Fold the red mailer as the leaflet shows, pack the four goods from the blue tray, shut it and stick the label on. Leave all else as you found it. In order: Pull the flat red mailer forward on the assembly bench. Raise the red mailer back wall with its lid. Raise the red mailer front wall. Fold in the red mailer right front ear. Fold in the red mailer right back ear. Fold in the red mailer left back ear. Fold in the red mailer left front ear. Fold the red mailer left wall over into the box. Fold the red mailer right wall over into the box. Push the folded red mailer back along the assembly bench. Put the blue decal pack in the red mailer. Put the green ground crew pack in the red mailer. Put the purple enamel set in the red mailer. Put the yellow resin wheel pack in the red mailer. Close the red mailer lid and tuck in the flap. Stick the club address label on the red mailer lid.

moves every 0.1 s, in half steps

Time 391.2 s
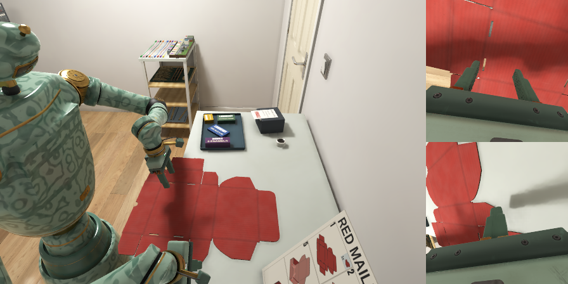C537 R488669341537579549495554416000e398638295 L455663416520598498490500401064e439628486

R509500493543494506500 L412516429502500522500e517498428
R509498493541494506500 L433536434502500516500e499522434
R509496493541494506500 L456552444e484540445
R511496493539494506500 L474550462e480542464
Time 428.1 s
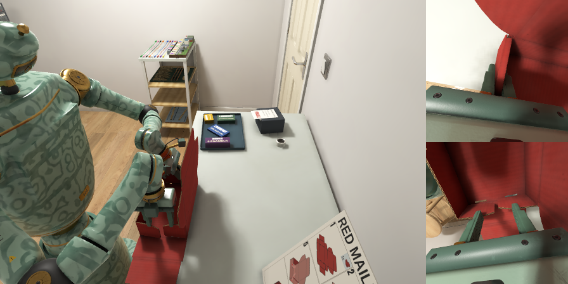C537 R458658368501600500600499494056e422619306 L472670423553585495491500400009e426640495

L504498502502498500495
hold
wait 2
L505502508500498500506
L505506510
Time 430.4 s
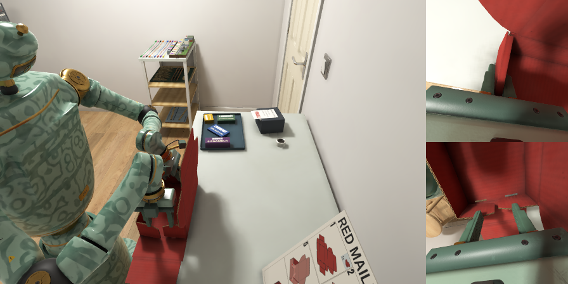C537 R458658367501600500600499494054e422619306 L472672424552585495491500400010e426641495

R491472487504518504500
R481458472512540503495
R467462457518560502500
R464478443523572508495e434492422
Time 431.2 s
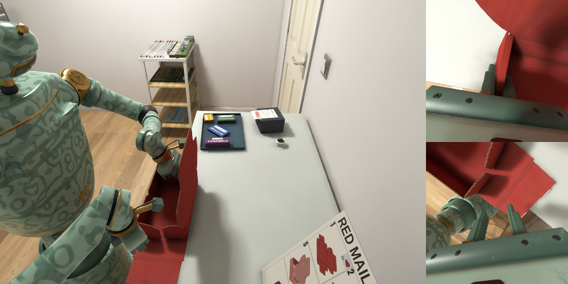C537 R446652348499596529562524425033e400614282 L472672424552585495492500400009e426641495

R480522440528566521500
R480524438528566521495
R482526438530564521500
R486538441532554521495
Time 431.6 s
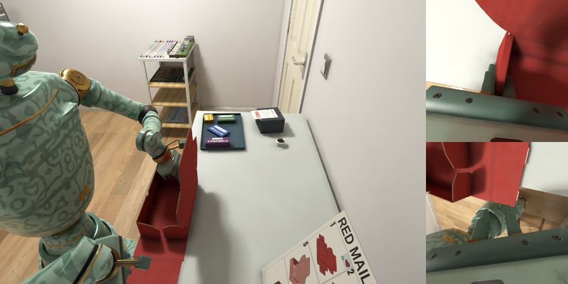C537 R442657334503587549518548414023e380611272 L472672424552586495492500400009e426641494

R492554444534544519500
R495564452532532517495
R498566464527524513500
R501568488517514508495
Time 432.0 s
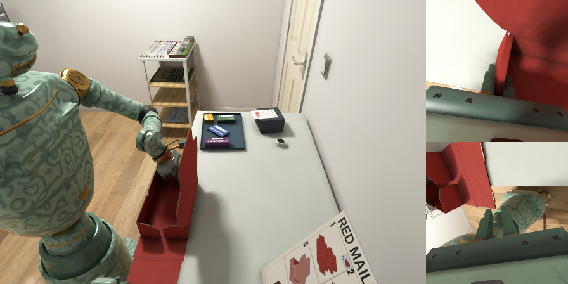C537 R441670325507575566494566425013e370610270 L472672424552586496492500400009e426641494

R503564510
R505552528500500500497
R506542536500500500500
R506530540500500500497
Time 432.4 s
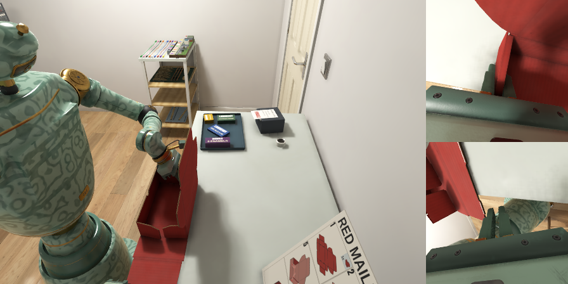C537 R441680331507574567493567426000e372617272 L472672424552586496492500400009e426641494

R506516540
R505480528
R503444512
R505424514
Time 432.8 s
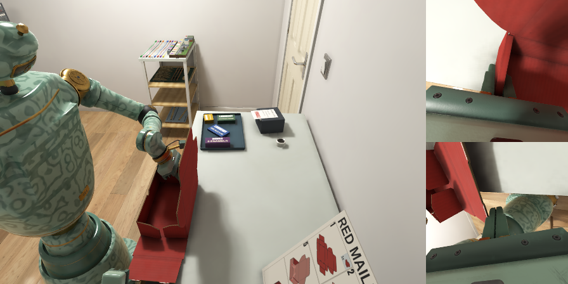C537 R442674335507574567493567426000e373617272 L472672424552586496492500400009e426641494

R508424519
R515428529498500500500
R520430538
R525434550496500500500
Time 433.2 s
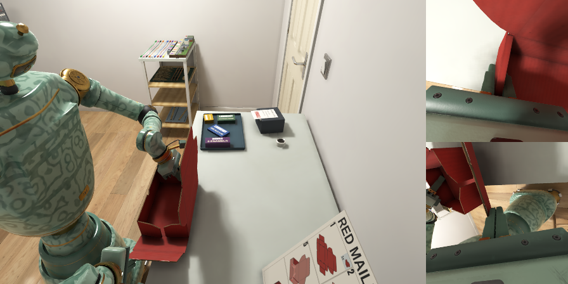C537 R444659341507575566493566425000e375613272 L472672424552586496493500400009e426641494

R528440555494500503500
R532448561492500503500
R537456565492500501500
R537466571492500501500
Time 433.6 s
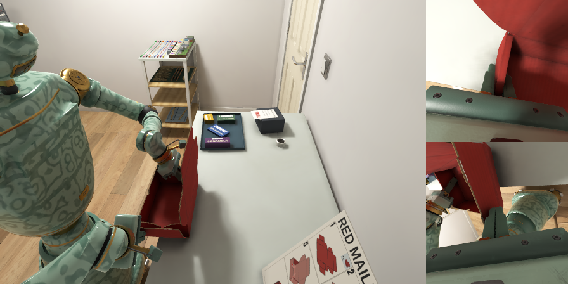C537 R450648354506579561493562422000e388614276 L472672424552586496493500400009e426641494

R533474571492500501500
R526482560492500501500
R521488544494500499500
R513496525 L504518502500502496500
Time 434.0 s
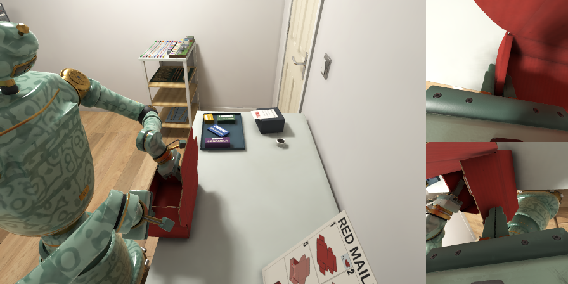C537 R455645365506582557493557418000e401615283 L472672424551586496493500400009e426641494

hold
hold
hold
R508504503500498500523
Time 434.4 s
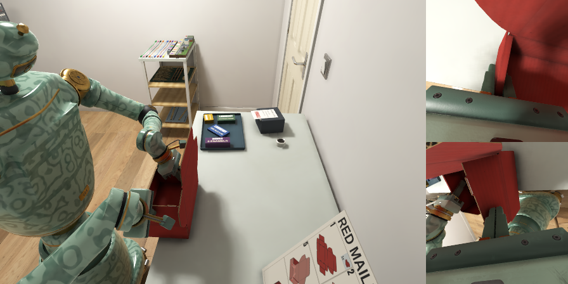C537 R455645366506582557493558419000e402615284 L472672424551586496492500400009e426641495

R513508509498496502540
R513518511498496502540
R511526513496498500523
R508536519488500499500
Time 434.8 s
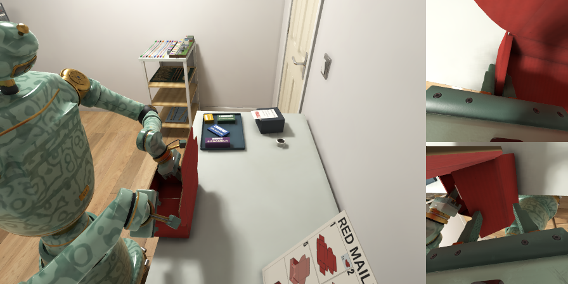C537 R457649368504583555494556417060e404616286 L472672424551586496493500400009e426641495

R507538527482502500500
R505536526478502502500
R504530516476500502500
R505524508476500500500
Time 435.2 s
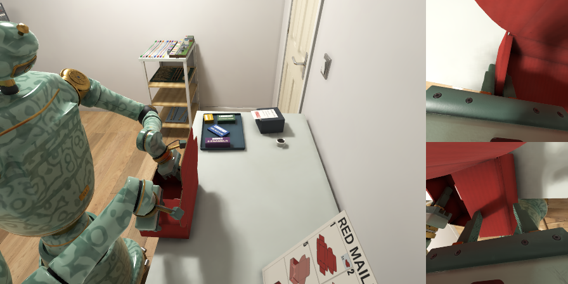C537 R458655372504591542494542409060e411617292 L472672424551586496492500400009e426641494

R505522506476500498496
R508520503477504492500
R512516503478506484495
R514514501480506478500
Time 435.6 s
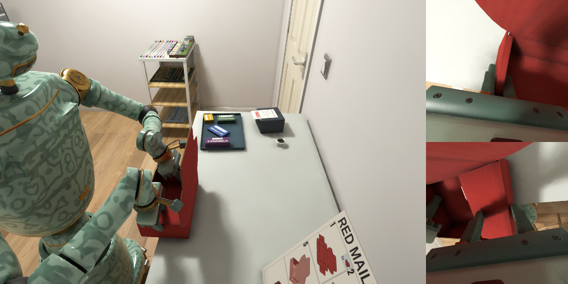C537 R459659373512596527493528404053e416615296 L472672424551586496492500400009e426641494

R516514498480506478497
R518514498480506478500
R520514498479504476497
R520516496479504476500
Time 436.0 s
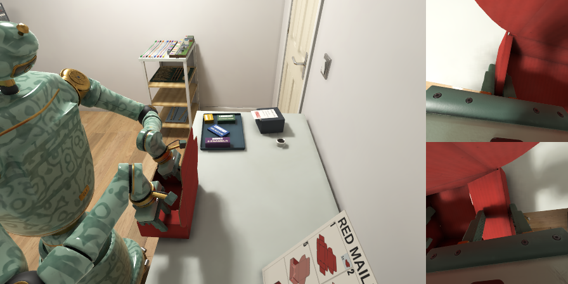C537 R462661372529595512493515401047e418615299 L472672424551586496492500400009e426641494

R522520496481504476497
R524522496485502475500
R524526496486502477500
R522528496488502481500
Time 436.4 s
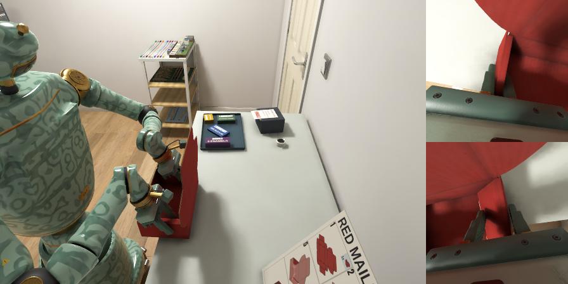C537 R466665372544590502493505400045e419618301 L472672424551586496492500400009e426641494

R522530498488500483500
R520528496490500485500
R516522496493500489489
R507512493
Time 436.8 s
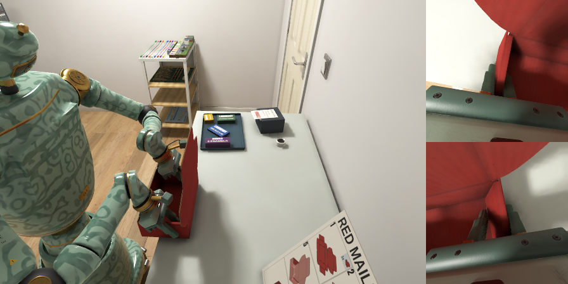C537 R469670370553585496493500400034e418622303 L472672424551586496493500400009e426641494

R503504492498500498487
R503500488
R501500488498500500490
R500498484498500502490
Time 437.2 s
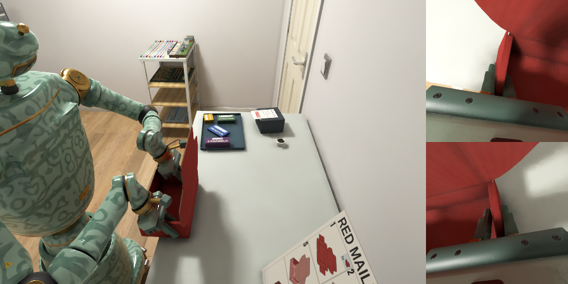C537 R469669369553584498493502400019e417622301 L473672424551586496492500400009e426641495

R501498486496500502492
R503498490
R503498492
hold
R503500494498500500493
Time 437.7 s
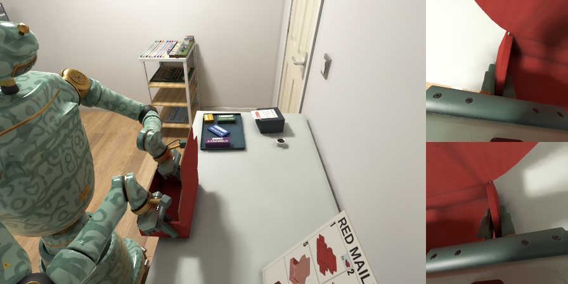C537 R469669368553585497493501400014e417621301 L473672424552586495492500400009e426641495

R503500494498500500493
R504500496498500500495
R504498496498500500495
hold
hold
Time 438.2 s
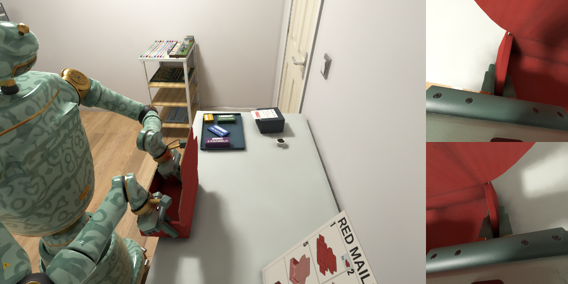C537 R469669367553585496493500400009e417621300 L473672424552586496492500400009e426641495

R503504494500500500506
R501508492
R501512492498500500500
R501520492
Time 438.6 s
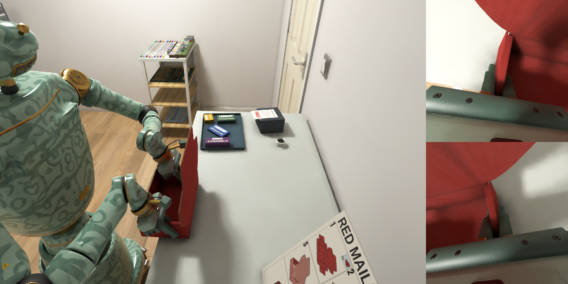C537 R469669367553585497493501400009e416622300 L473672424552586496492500400009e426641494

R501528492
R501534492498500500506
R501536492
R501532492
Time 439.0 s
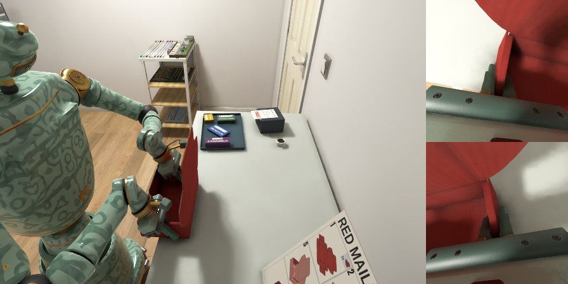C537 R469671367553585497492501400010e416623300 L473672424551586496492500400009e426641494

R501528492
hold
hold
hold
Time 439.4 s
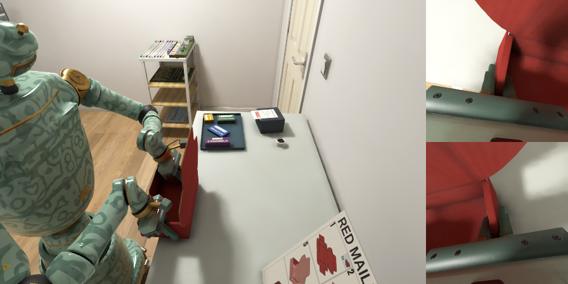C537 R469672367553585497492501400010e416623300 L473672424551586496492500400009e426641494

R503524494498500500508
hold
hold
R504522496
hold
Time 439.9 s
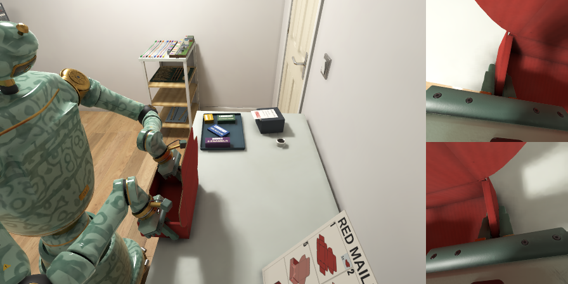C537 R469672367552585497492501400010e416623301 L473672424551586496492500400009e426641494

hold
R504516496e490514501 L502514500e484514500
R504502496e480518504 L502500500e471514495
R504482496498498496500e471510509 L502480500e463502490
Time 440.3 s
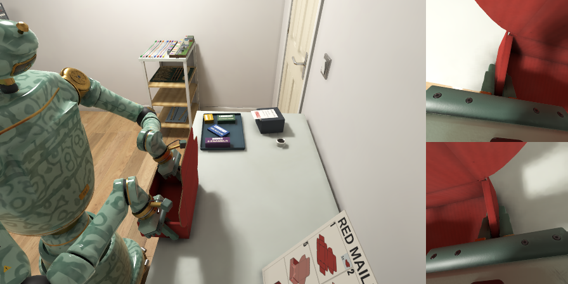C537 R469672367552585497493501400010e414625301 L473672424552585496492500400009e424643493

R504458496e469494511 L502456502e464486486
R498444498e473484513 L498442502e468478483
R498450498e477482514 L498448502e472476483
R502458498e479480512 L500456502e472476485
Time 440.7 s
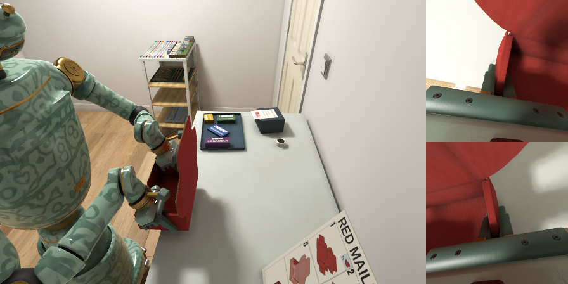C537 R469661367553585497493500400010e409622303 L473661424553585496492500400009e417639490

R502462498e479480512 L500460502e472476485
R500460498e478482516 L498460502e470478481
R500466498e474488519 L498464502e466480477
R500480498e472496521 L498478502e461490474
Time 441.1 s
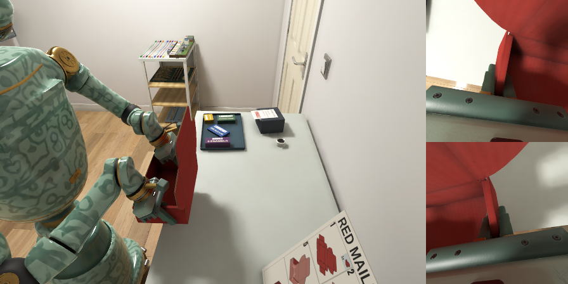C537 R469653367553585497493501400010e404618306 L473653424553585496492500400009e411634485

Re480508516 Le470504479
hold
L500502500
R502500498
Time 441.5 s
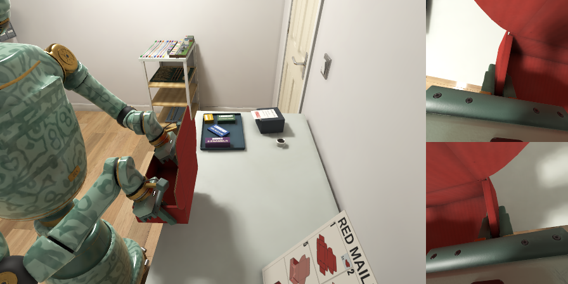C537 R469653367553585497493500400010e402619308 L473654424553585496492500400009e407635483

hold
B501500500
B504500500
L500498502 B508500500
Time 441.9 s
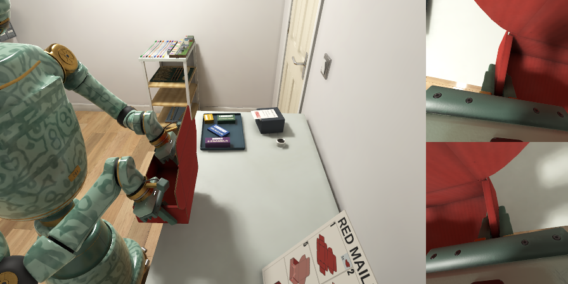C537 R470653367553584497493500400010e402619308 L474653424553585496492500400009e408635483

R502500498 B512500500
B516500500
B520500500
B523500499
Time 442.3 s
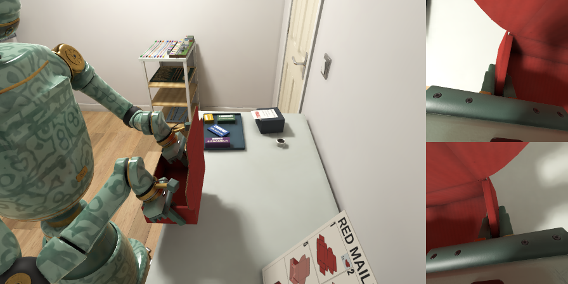C537 R477653366553585497493500400010e409619308 L481654423553585496492500400009e414635482

B525500499
B527500500
B528500500
B529500500
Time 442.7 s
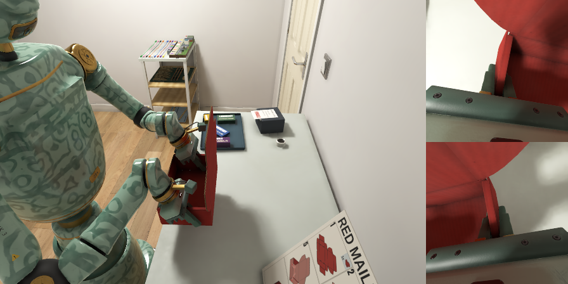C537 R489653365553585497493500400010e419619306 L492654422553585496492500400009e425635481

B528500499
B527500499
B526500499
B523499500
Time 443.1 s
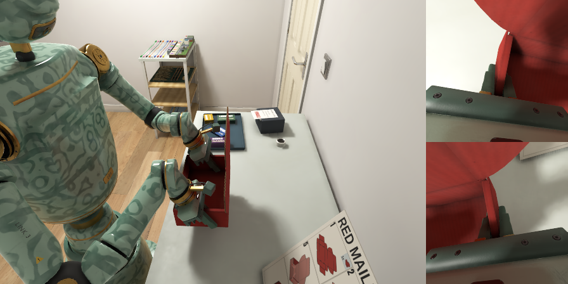C537 R500653363553585496493500400010e430619305 L503654420553585496492500400009e437635479

B520499500
B517500500
R498498498498500500500 B514500500
B509500500
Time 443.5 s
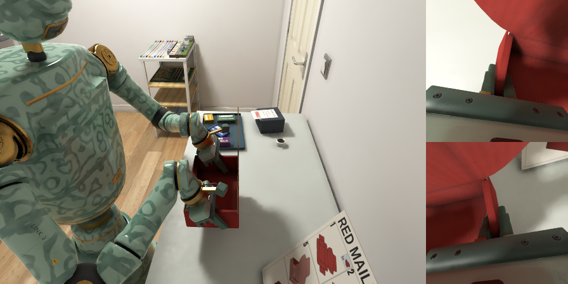C537 R506654363553585496493500400010e438619304 L510654420553585496492500400009e444635478

hold
hold
hold
hold
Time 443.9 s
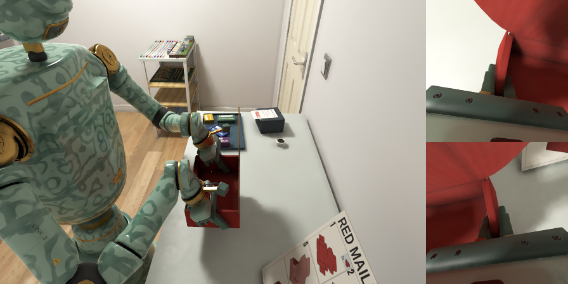C537 R506653362553585496493500400010e439619304 L510654420553585496492500400009e445635478

hold
R502522500500502502500 L506522499
R504542500 L510544497500502502500
R506554499500502502500 L512556499500504502500
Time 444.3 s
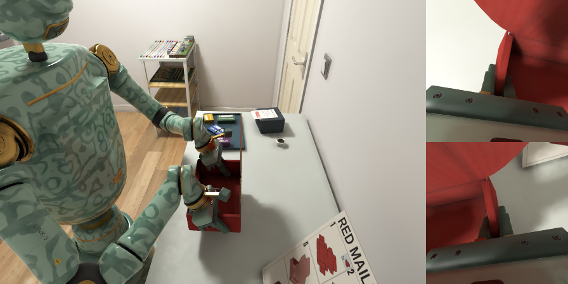C537 R507659362552585496491500400010e438621305 L512660419552585495491500400009e445635479

R506552499498502502500 L510554499500502502500
R502548500 L506548497500502502500
R498542500 L502542498
R498534502500500500500 L500534500
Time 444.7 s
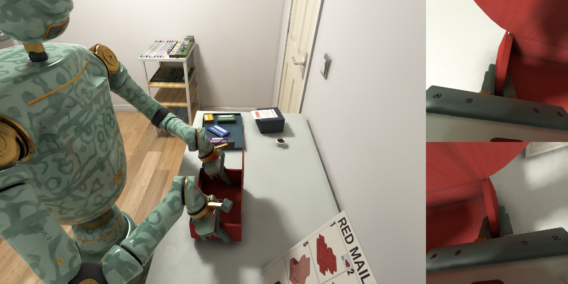C537 R508669362551586495490500400010e436623307 L513670419551586495489500401009e444635480

R498528502500500500521 L498528500500500500521
R498518502 L498518500
hold
hold
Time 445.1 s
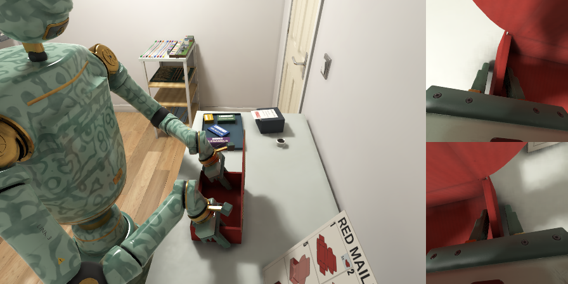C537 R508672362551586495490500401031e436624307 L513672419551586494489500401030e443635480

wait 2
E508500
E531500
E561500
E582500
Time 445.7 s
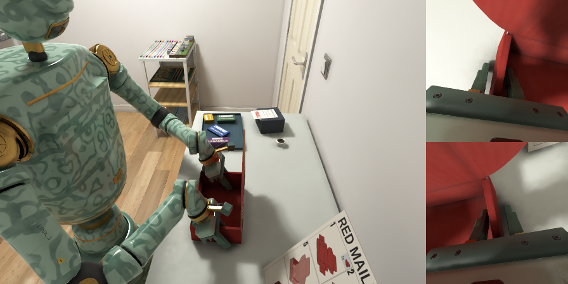C537 R508672362551586495490500400031e436624307 L513672419551586495489500401030e443636480

E583500
E561500
hold
hold
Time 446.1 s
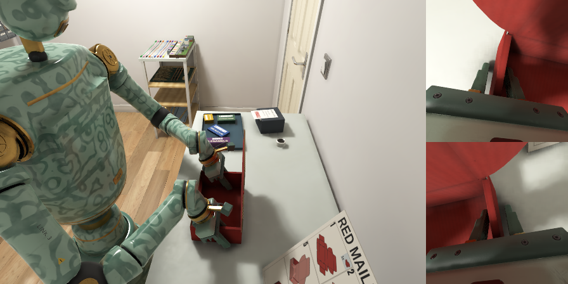C537 R508672362551586495490500400031e436624307 L513672419551586495489500401030e443636480

hold
hold
hold
hold
R500470500 L500472500
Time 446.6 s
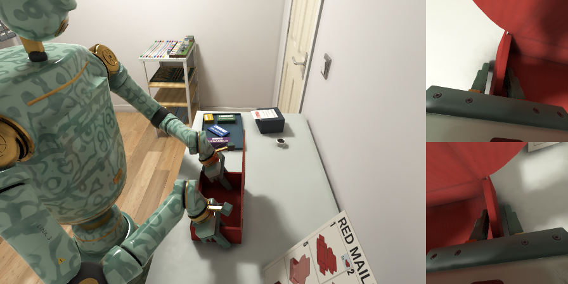C537 R508672362550586495490500400031e436624307 L513672419550586495489500401030e443636480

R500436500e514480490 L500438500e513492498
R500404500501500498500 L502406501e521488492
R499398498501498498500 L501400504500500500503e525486487
R496414493501488498500 L498420514501504502500
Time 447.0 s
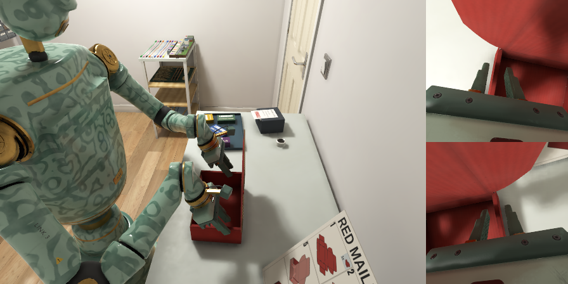C537 R508653362552585496492501400031e439620305 L513654419551586494489500401033e447634479

R495436484503478497500 L497446530503508505508
R489458476506464494500 L493480565507516511500
R482468469509454492503 L488500593508524515507
R479474464509448490500 L487512611509530517500
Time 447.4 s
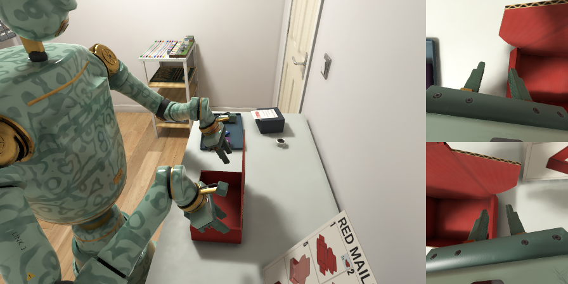C537 R505644357555583515519504402034e434614293 L511650434543590492475503403045e447630488

R479474464509446490500 L486514613511530518507
R481474467509446490500 L486512613511530518500
R485472466509446490500 L486512613511530518507
R494470471509446490500 L486512615511530518500
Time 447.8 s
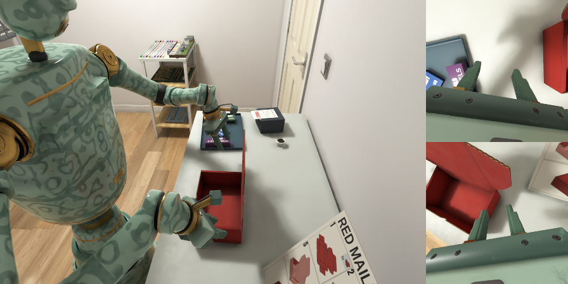C537 R502639349550577540555507417034e422606279 L509653458529595491454506411059e441623507

R505472476509446490503 L486512613511530518506e472464558
R520472481510444488500 L486512615511530518500e472466550
R532470485510444488500 L488512615511530518507e476466543
R536470490510446488500 L488512615511530518500e480466538
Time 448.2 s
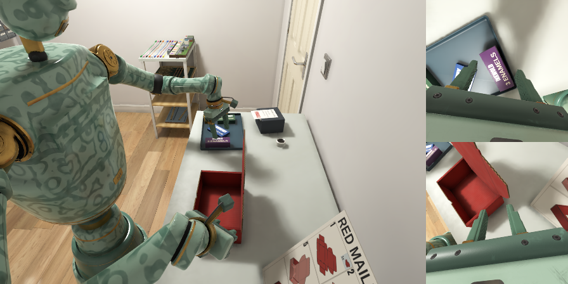C537 R507633345536570562583506445037e422601277 L506655482515599494435505424072e435615518

R538470493510446488503 L486512615511530518506e484470531
R538472491509444490500 L486510609509528517500e489474524
R536472490509446490500 L488508601510526516500
R530476492507458490500 L492508575507520512500
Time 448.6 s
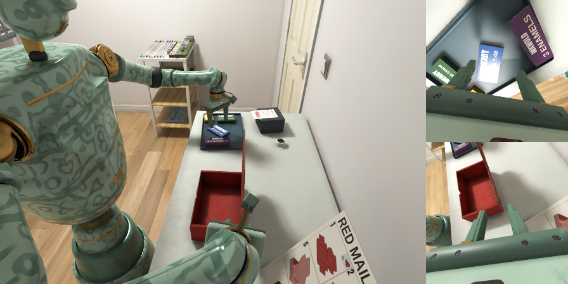C537 R514627343514563576598502480040e435601285 L504658504502600498421501438078e433609523

R519482493506472494500 L494504548506512508500
R509490497503484497500 L495500522
hold
R500500500
